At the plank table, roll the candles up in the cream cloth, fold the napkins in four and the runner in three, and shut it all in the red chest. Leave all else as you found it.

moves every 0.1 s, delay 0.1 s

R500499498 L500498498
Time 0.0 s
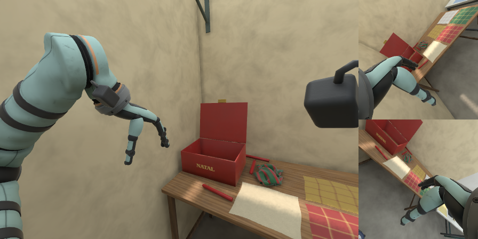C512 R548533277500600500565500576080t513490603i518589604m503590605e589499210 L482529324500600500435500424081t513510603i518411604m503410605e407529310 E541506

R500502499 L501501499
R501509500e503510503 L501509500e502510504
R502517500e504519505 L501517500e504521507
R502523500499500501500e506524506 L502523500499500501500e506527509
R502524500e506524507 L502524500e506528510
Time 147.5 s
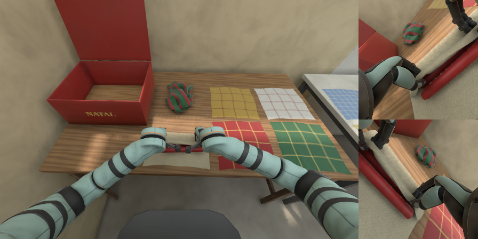C551 R522639332500600500491500600006t513529605i518548606m504548606e591603275 L484639332500600499502499400002t514467603i518452605m504452605e423614269 E500546

Rt500507499i500493499m500494499 L499497499t500497499
Rt500508499i500492498m500494499 L500498500t500497499i500503499m500501500
Rt500504499m500494499 Lt500496499i500503499m500502500
Rt500505499i499498499m500499500 Lt500495499i500503499
Rt501513496i499494498m500498499 Lt500494498i500504498m500502499
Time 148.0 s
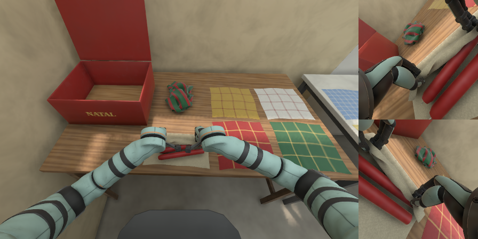C551 R522638332500600501491499600000t512529606i518542605m504541605e591603276 L484639332500600499502499400000t513465603i518453604m504453604e423614269 E500546

R500502499499500500500t502515496i499494498 Lt500493498i500506498m500502499
Lt501492497m500502499
Rt502514495i499493497m500498499 Lt501491496i499507497m500502499
Rt502516495i499492497m500497499 Lt501490496i499509497m500502499
Rt502517494i499491496m500496498 Lt501489495m500502499
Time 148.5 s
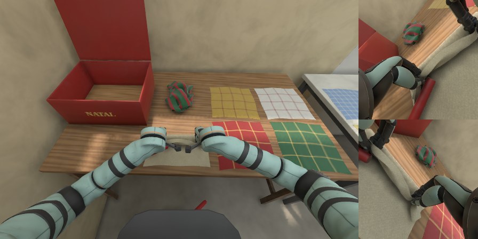C551 R522639332500600500491500600000t512532606i518542605m503541605e591603275 L484639331500600499502499400000t513464603i518453604m503455603e423614268 E500546

Rt502518494 Lt501488495i499510496m500503499
Rt502518493i498489496m501495498 Lt502486494i499511495
Rt502519493 Lt502485494m500503499
Rt502520492i497488495 Lt502484493i499512495m500503499
Rt502521491i497487494m500494497 Lt502483492i499513494m501504498
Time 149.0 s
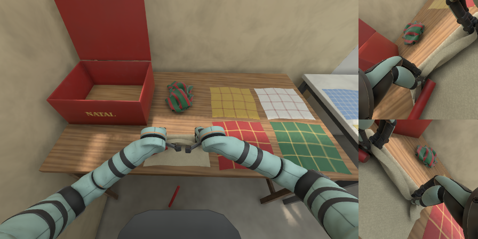C551 R522639332500600500491500600000t512533605i518542606m504541605e591603275 L484639332500600499502499400000t513464603i518453605m503456603e423614268 E500546

Rt503522491 Lt502483492i499514494
Rt503523490i499486493 Lt503482491i499515493m501505498
R500497499t503525489i496486493m501493496 L500497499t503481490i499516493
R500495499t503526489i496485493 L500495498t503480490
R500494498t503527488i497483492m502493496 L500494498
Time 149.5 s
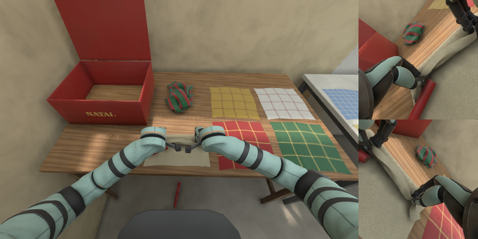C551 R522638332500600500491500600000t512533605i519542605m502540605e591603275 L484638331500600499502499400000t513463603i516453605m504456604e424614268 E500546

R500494498t504528488 L499495498i500517492m500506497
R500494498t504529487i497482491m502492496 L499495499t502479489
R500494498t504530486 L500495499
Rt504531485i497481490m502491495 L500496498
Rt504532485i496480490
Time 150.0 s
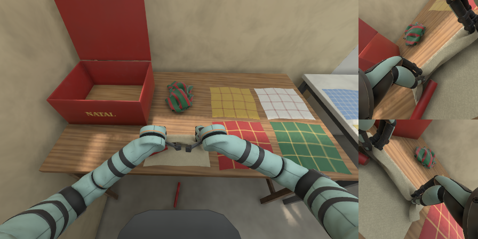C551 R522636331500600500491500600000t512534606i519542606m502540605e591603276 L484636331500600499502499400000t515462603i520454605m504458603e424614268 E500546

hold
hold
hold
Rm499490494
hold
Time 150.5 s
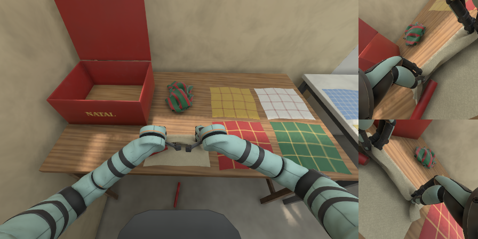C551 R522636331500600500491500600000t513534606i519542605m505541606e591603276 L483636331500600499502499400000t515462603i520454605m504458603e424614268 E500546

hold
hold
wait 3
E495498
E477491
E449479
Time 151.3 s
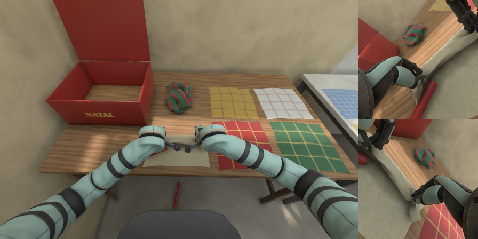C551 R519636332500600500488500599000t512534606i519542605m502540605e589603278 L481636330500600499505499400000t515462603i520454605m504458603e423614266 E498545

E416466
E387454
E365445
E353440
E349439
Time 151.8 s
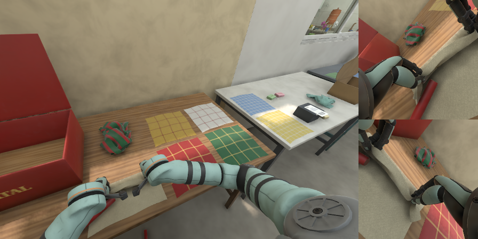C535 R458642321500600500433500574000t512534606i519542606m502540605e546609317 L427641298500600499561499421000t515462603i520454605m504458603e417620212 E463531

E357442
E373448
E399459
E432472
hold
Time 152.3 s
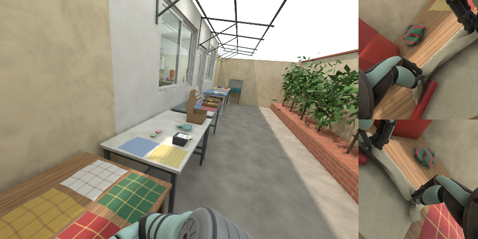C517 R410649274500600500402500518000t512534606i519542606m502540605e482616325 L400649237501600500597499475000t515462603i520454605m504458603e444627163 E426516

hold
hold
hold
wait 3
E505502
E523510
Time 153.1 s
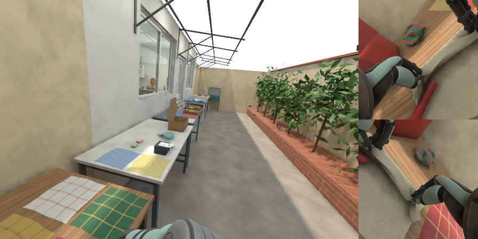C516 R408649270500600500401500513000t512534606i519542606m502540605e478617324 L400649232501600500598499479000t515462603i520454605m504458603e448627160 E423514

E551521
E584534
E613546
E635555
E647560
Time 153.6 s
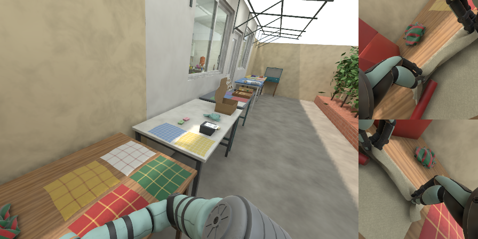C529 R437644308500600500417500556000t512534606i519542606m502540605e524611325 L413644278500600500578499437000t515462603i520454605m504458603e423622192 E450525

E651561
E643558
E626552
E601541
E569528
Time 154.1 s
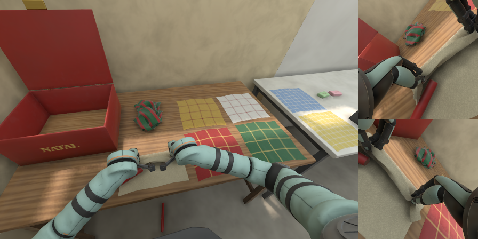C548 R509637332500600500478500598000t512534606i519542606m502540605e584604286 L471637327500600499514499401000t515462603i520454605m504458603e420615257 E493543

hold
hold
hold
hold
hold
hold
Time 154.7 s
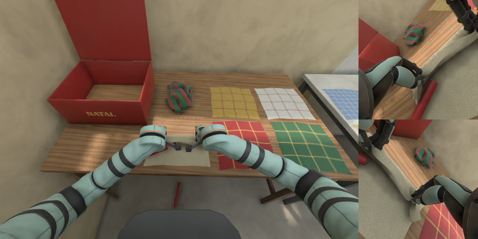C551 R522636331500600500491500600000t512534606i519542606m502540605e591603275 L484636331500600499501499400000t515462603i520454605m504458603e424614268 E500546

hold
R500495502 L500495502
R500491505 L500491506
R501489507 L499489508
R501488509 L499488510
R501488510501499500500 L499489511
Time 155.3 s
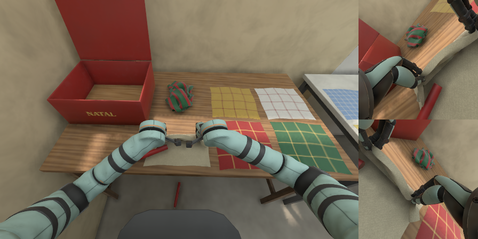C551 R522632335500600500491500600000t512534606i519542606m502540605e590601278 L484632335500600499501499400000t515462603i520454605m504458603e426613271 E500546

R501489511501498500500 L499489512
R501491512500497500500 L499490513501501500500
R501492513500496500500 L499493514501502500500
R501494514500496500500 L498494515501502500500e495489513
R502497514501496500500 L498496515501502500500
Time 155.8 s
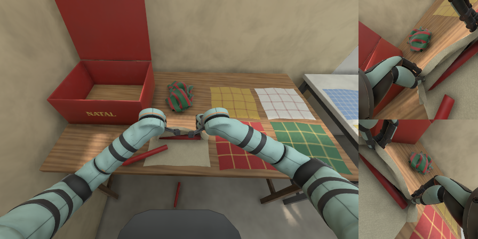C551 R523628342500600500485500599000t512534606i519542606m502540605e590597282 L483628343500600500499500400000t515462603i520454605m504458603e426609277 E500546

R502500514 L498499514
R502502514 L498501514500501500500
R502503513i496479489 L498503514
R502504513500500500500 L497504514
R502506513 L497506514
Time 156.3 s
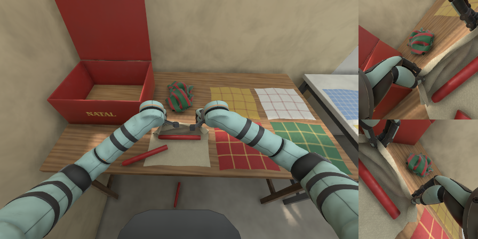C551 R523630350500600500483500598000t512534606i519543606m502540605e589595285 L483630351500600500497500400000t516462602i520454605m504458603e426605282 E500546

R502507512 L497507513
R502507511 L497508512
R503508511 L497509511
R503510510 L497510511
R503511509 L497510510
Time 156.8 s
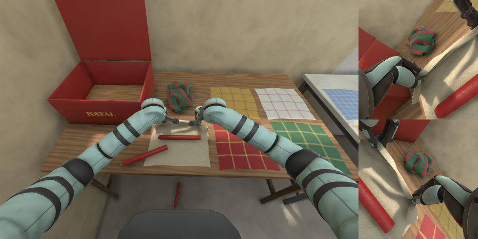C551 R524635357500600500483500598000t512534606i519543606m502540605e586595287 L483635358500600500497500400000t516462602i520454605m504458603e427603285 E500546

R503512508 L497511510
R503511507t504532485 L497511509
R503508506 L497508507
R503506504 L497505504
L497502501
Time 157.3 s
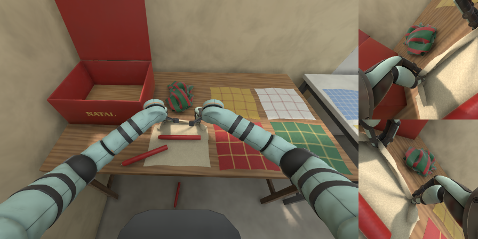C551 R524641361500600500483500598000t512535606i519543606m502540605e583595287 L483641363500600500497500400000t516462602i521454605m504458603e429601286 E500546

L497500500
hold
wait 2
R502501500506500501500 L497501499506499500500
R502502500511500501500 L497502499511499500500
R502502499513500501500e507507490 L498501499513500500500
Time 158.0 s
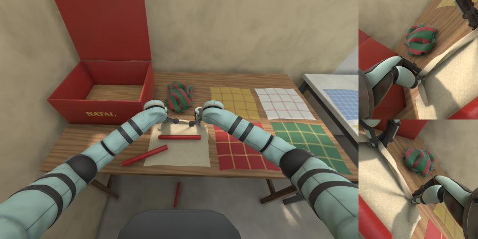C551 R524641362498600506483494598000t512535606i519543606m502540605e584597285 L483641363500600506498506400000t516462602i521454605m504458603e428603284 E500546

R502502499513500502500 L498502500513500500500
R502503499513500502500 L499502500514500500500
R502502500512501502500 L499503499513500500500
R501501500508500501500 L499501499508500500500
hold
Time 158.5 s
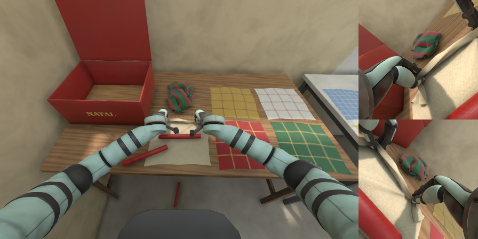C551 R524643363495596528484472595000t512534606i519543606m502540605e586602280 L483643365501596529497529404000t516461602i520454605m504458603e426607280 E500546

hold
hold
R501499500t504528487i497482491m502493496 L499499500t500484492i496514494m500503499
R501499501t502512495i499494497m501502499 L499498501t499497498i497504498m500496501
R501498502t501493499i499510500m501512500 L499498503t498512502i498493500m499487502
R500498502t500486499i499514500m500517501 L499498503t498518502i500489500
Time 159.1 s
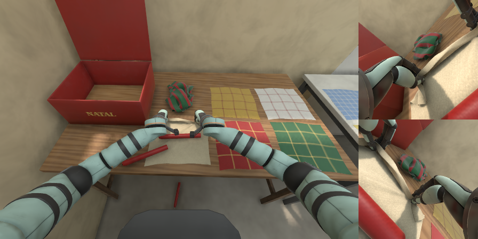C551 R524643364495596529483470594000t513535605i519545606m502542605e586602280 L483643365501595530497530405000t515462602i518453605m504456604e426606281 E500546

R500498502t500484499i499517500m501516500 L500498503t498519502i500488500m500486501
R499498502500501500500t500488499i499510499m501509500 L501498503500500499500t499511501i500493500m500493500
R499498502t500495499i500503499 Lt500504500i500498500m500497500
R499498501t500499500i500498499 L500499500
Rm500499500 L500499500
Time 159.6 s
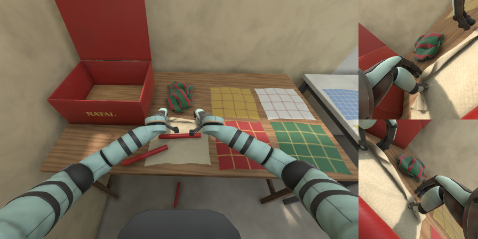C551 R524643366495596529484470594026t513520604i518559605m504559605e585601281 L483643367501596530498530405025t513480604i518442605m503442605e426605281 E500546

Ri500499500
Rt500501500
hold
Le499497504
R501499502 L499498502t500500501
R502498505 L497498505
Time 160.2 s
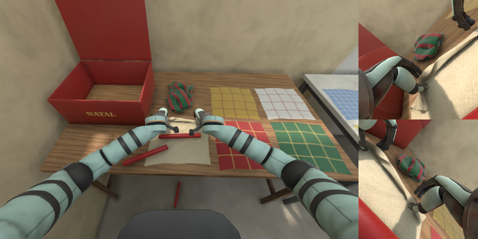C551 R524643366495596529484470594025t513520604i518558605m503558605e585601282 L483643368501595530498530405025t513480604i518442605m503442605e426604283 E500546

R503498507 L496498507
R504498509 L496499509
R504498509 L496499510
R504498509 L496499509t500499499
R504498509 L495499509
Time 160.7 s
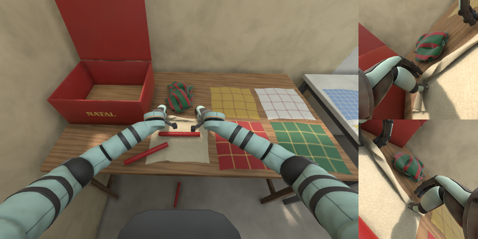C551 R526643371495596529484471594025t513520604i518558605m503558605e584599284 L481642373501596529498529404025t513480605i518442605m503442605e427602285 E500546

R504498509 L495498510
R504498509 L496498509
R504498509 L496498508
R503497509 L496497509
R503497508 L496496509
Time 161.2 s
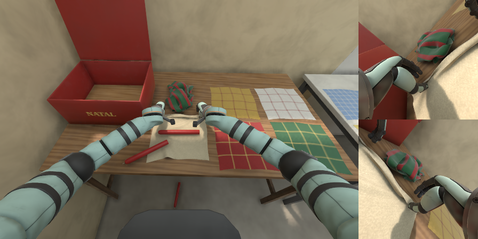C551 R528642377495596529484471594024t513521604i518558605m503558605e583596287 L479642379501596530498530404024t513479604i518442605m503442605e428599288 E500546

R503494506498500499500 L497493507498500500500
R503490505495500499500e500485512 L498490504495500501500
R502488503494499499500 L498488502494500501500
R501487501494499499500 L499488501494500500500
R501487501495500499500 L499487501494500500500
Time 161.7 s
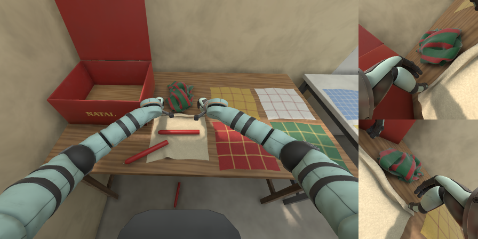C551 R529638379497598521483479596024t513521604i518558605m503558605e583590292 L478638381501598521497521402024t513479604i518442605m503442605e428595292 E500546

R501488500495500499500 L499488501495500500500
R500490500496500499500 L499489501496500501500
R500493500497500500500 L500492500
R500495499 L500495499499500500500
hold
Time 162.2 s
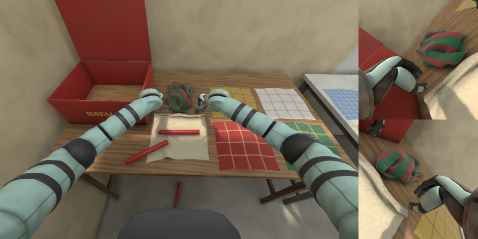C551 R530634380497599515483485597024t513521604i518558605m503558605e583587294 L478634382500599515497515401024t513479604i518442605m503442605e429592294 E500546

hold
hold
R504492495 L501491488499498500500t500507500i500494500m500494500e496501499
R508486490 L502484476498496500500t500508500i500492500m500493500e492505494
R511481485 L501480467497494500500e493511490
R514478483 L499478461497492498500i500497500m500497500e493514487
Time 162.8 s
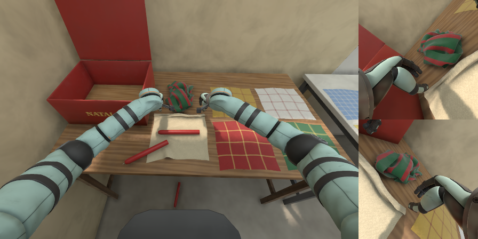C551 R532631377497599515483485597024t513521604i518558605m503558605e589586292 L478630375500599513502513401035t513484604i518436605m503437605e426595291 E500546

R515479482 L493483461498492493500
R516481481 L487489464499493488500
R517484480 L483494465500493486500
R518486480499500500500 L480497466500493485500
R519488479498500499500 L480498466500493484500
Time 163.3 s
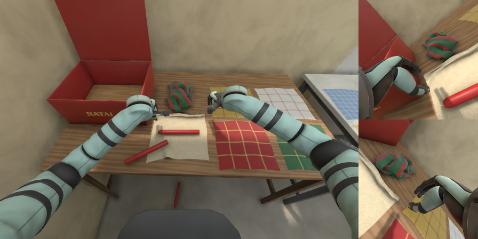C551 R541621367497599515483485597024t513521604i518558605m503558605e602583285 L473623355517598513517510402039t513487604i518435605m503435605e415606276 E500546

R520489478 L480498466501493484500
R520490478 L479498466501494485500e475509460
R520490478498500500500 L480498466501494485500e476506458
R520491479 L480500466500493485500e480506455
R520491479 L481503467501493485500e483505452
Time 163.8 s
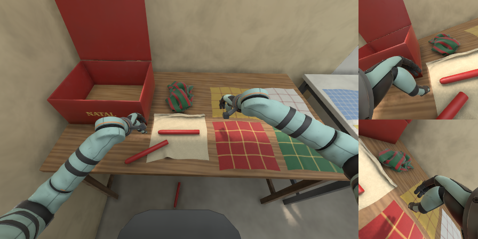C551 R552615356498599513483487598024t513521604i518558605m503558605e614578277 L462622337543588518531504405039t513487604i518435605m503435605e402611253 E500546

R520490478499500500500 L483509468503493485500
R521490478498500499500 L485516469505493485500
R521490479e519480482 L486521469506492486500
R519491480 L488522471506492487500
R515493483499500500500 L491518477505494490500
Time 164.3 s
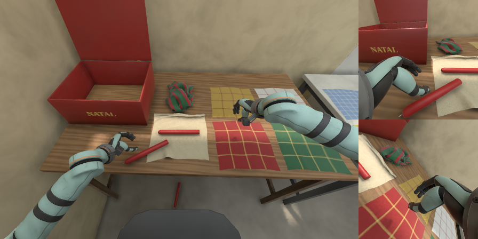C551 R563611344499599511483489598024t513521604i518558605m503558605e625569266 L454630321562572532545500411039t513487604i518435605m503435605e399613220 E500546

R510494488 L493512484503496494500
R505496495499500500500 L496506492502498497500
L499502497
hold
hold
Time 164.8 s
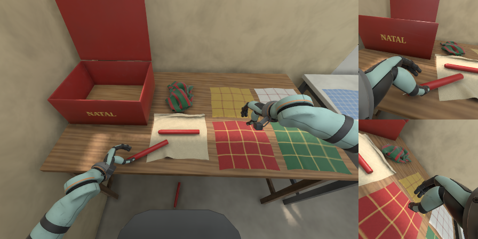C551 R567609340498599510483490598024t513521604i518558605m503558605e627566263 L452634316566565538549501413039t513487604i518435605m503435605e401612212 E500546

L500501499
L500504499
L500507499
R500499499 L500508499
L500509498499499500500
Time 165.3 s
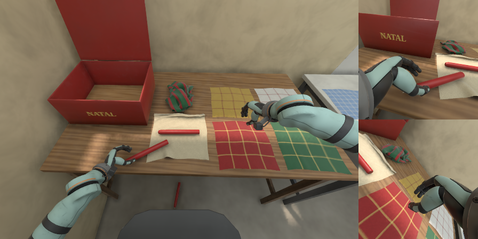C551 R567609340498599510483490598024t513521604i518558605m503558605e627566263 L452637316566565538549500413039t513487604i518435605m503435605e402612212 E500546

L500508498
L500506499
L499504499
L499501499
hold
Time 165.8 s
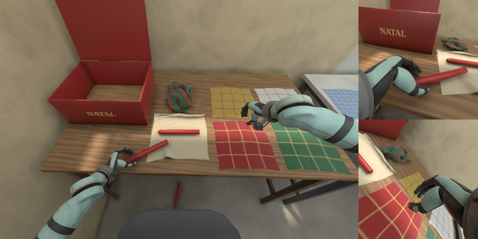C551 R567609340498599510483490598024t513521604i518558605m503558605e627566263 L452641315566565538550500414039t513487604i518435605m503435605e404613211 E500546

hold
L500499499
L500500499
L500501499
L500502500
L499502500
L499501499
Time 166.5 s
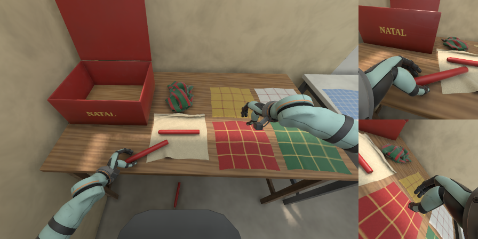C551 R567609340498599510483490598024t513521604i518558605m503558605e627566263 L452642316566565538550500414039t513487604i518435605m503435605e404613211 E500546

L500501499
L500502499
L500502499500500499500
L500499499500500500500
hold
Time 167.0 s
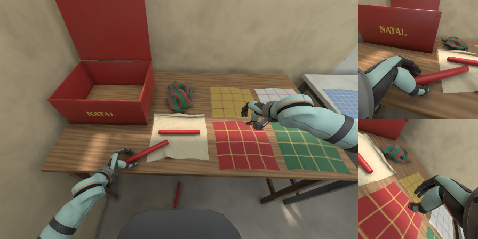C551 R567609340498599510483490598024t513521604i518558605m503558605e627567263 L452643316566564538550500414039t513487604i518435605m504435605e404613211 E500546

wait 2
Lm499499501
hold
L500499499t500496500i500504500m500503500
L500499499500500499500t500495500i500505500m500505500
hold
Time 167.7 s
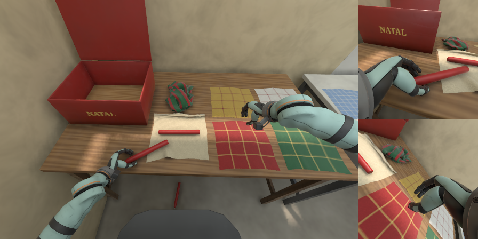C551 R567609340498599510483490598024t513521604i518558605m503558605e627566263 L452643316566565538550500414037t513485604i518437605m503435605e404613211 E500546

Lt500496500i500504500m500505500
Li500504500m500505500
Lt500497500i500504500m500505500
Lt500497500i500504500m500505500
Lt500497500i500504500m500505500
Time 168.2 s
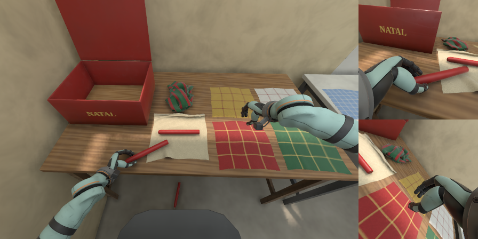C551 R567609340498599510483490598024t513521604i518558605m503558605e627566263 L452643315566564538550500414025t513480604i518443605m504443605e404613211 E500546

Lt499497500i500504500m500505500
Lt499497500i500504500m500505500
Lt500501500i500504500m500501500
Lt500499500i500501500m500501499
Lt500495499i500502499m500502499
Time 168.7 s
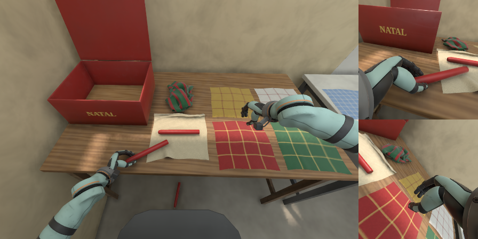C551 R567609340498599510483490598024t513521604i518558605m503558605e627566263 L452643315566564538550500414020t513479604i518448605m504447606e404613211 E500546

Lt500490498i499503499m500503499
Lt501488497i499505498m500504499
hold
Lt500492499
Lt500494499i500504499
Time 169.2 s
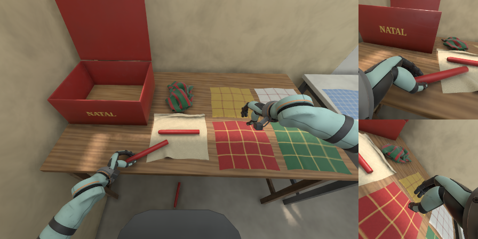C551 R567609340498599510483490598024t513521604i518558605m503558605e627566263 L452643315566564538550500414017t513477604i517448605m504447606e404613211 E500546

hold
Lt500493498
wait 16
L499500500t499491498i500505499
Lt499490498
Lt499488497i500506498m500504498
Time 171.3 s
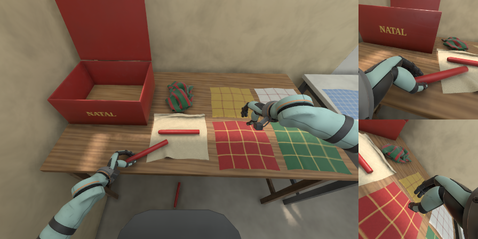C551 R567609340498599510483490598024t513521604i518558605m503558605e627566263 L452643316566564538550500414017t513478604i518448605m504447605e404613211 E500546

Lt500487497i500507498
Lt500486496i499508497m500505498
L500499499t500485495
hold
Lt500485496
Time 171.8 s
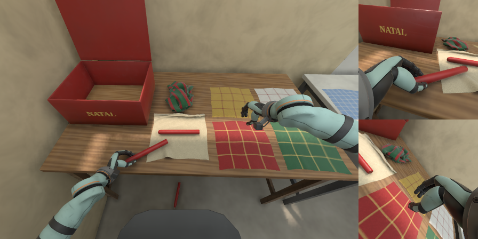C551 R567609340498599510483490598024t513521604i518558605m503558605e627566263 L452643316566564538550500414017t513477604i517448605m503447605e404613211 E500546

L499499499
L498496500499501502500
L496492501497502505500
L493490503497503505500t499490498i500505499m500504499
L490490505498504505500
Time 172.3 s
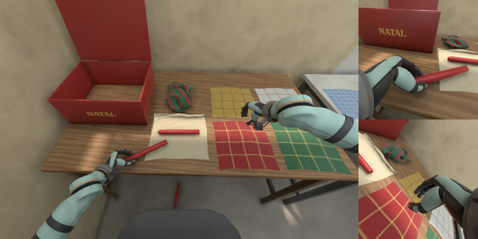C551 R567609340498599510483490598024t513521604i518558605m503558605e627566263 L450641316564569534548500412017t512477604i517448605m503447606e400612214 E500546

L488492507498505504500
L487493507499505503500t501490497m500505498
L487493507499505503500
L487494507499505503500
L487494508499505503500
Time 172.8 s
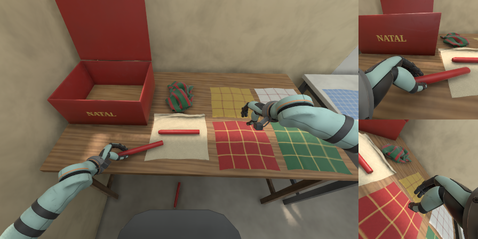C551 R567609340498599510483490598024t513521604i518558605m503558605e627566263 L443638320562574527539500408017t512477604i517448605m503447606e389605222 E500546

L487494507499505503500
L488494507499506503500
L488494507499505503500
L487494507499505503500
L487493507499505503500
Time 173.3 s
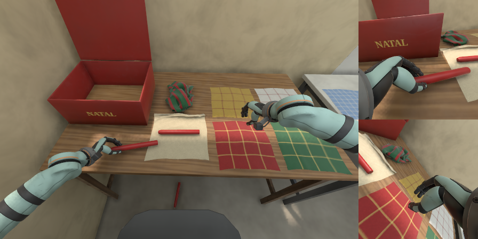C551 R567609340498599510483490598024t513521604i518558605m503558605e627566263 L436635325560578519529500404017t512477604i517448605m503447606e379594230 E500546

L488493507499504504500
L489493508498504505500
L489492508498504505500
L489492507499504505500
L489492506499504506500
